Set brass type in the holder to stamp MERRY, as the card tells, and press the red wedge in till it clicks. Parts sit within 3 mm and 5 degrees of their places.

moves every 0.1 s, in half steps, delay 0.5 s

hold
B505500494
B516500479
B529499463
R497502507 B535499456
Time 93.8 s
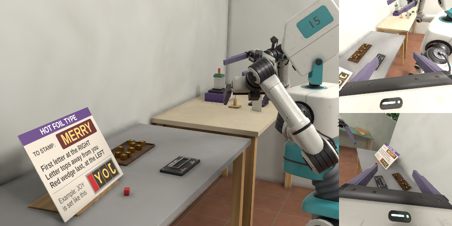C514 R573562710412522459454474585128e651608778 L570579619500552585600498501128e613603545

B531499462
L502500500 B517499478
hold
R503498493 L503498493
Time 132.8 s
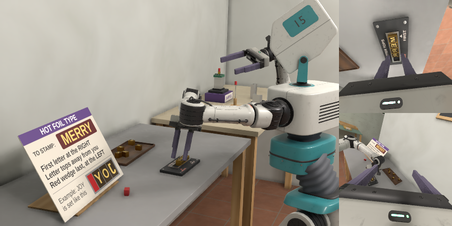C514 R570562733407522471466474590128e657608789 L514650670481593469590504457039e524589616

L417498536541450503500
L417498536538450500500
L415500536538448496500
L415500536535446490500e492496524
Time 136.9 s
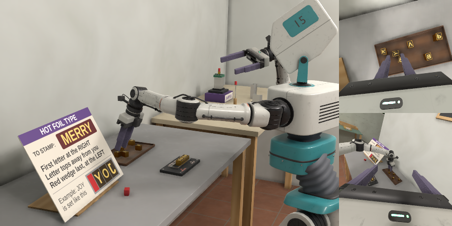C514 R570562733407522471466474590128e657608789 L451650700466593515549504587039e520590631

L491520506500502502500
L491526506
L490524504
L492522501
L494526499498500498476
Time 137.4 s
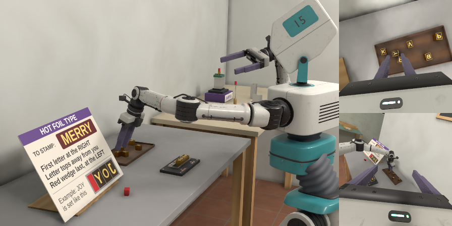C514 R570562733407522471466474590128e657608789 L451650701466593514549505587039e520590632

hold
L499526494
hold
hold
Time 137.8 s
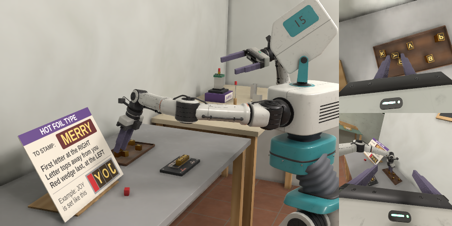C514 R570562732407522471466474590128e657608789 L449653702465592515550504587039e520591633

hold
hold
hold
L501508496500498498500
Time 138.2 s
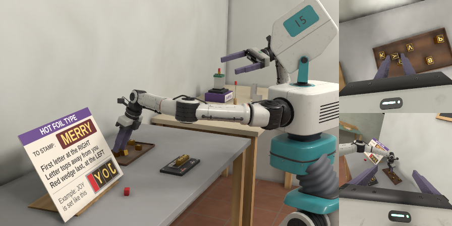C514 R570562733407522471466474590128e657608789 L448653703465592517550503587039e520591634

L501498496502494498500
L504488497505484495500
L508478499509476494524
L512482498508478497500
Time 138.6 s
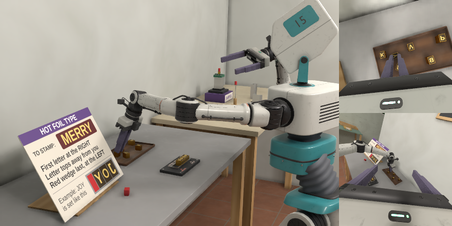C514 R570562733407522471466474590128e657608789 L448654702464592515550505587015e520592634

L510494498504484497500
L506500499
hold
hold
